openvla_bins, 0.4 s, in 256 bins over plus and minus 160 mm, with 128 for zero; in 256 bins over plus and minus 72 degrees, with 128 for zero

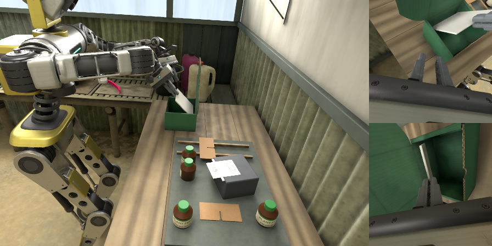R -41 -135 1049, 62 68 38, -78 52 34, 3. L -52 -219 1181, 42 91 -2, -73 32 -60, 22. Base. Camera 581, 5 -85 -52

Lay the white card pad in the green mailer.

134 152 142 128 126 132 0 128 128 128 128 128 128 51 128 128 128
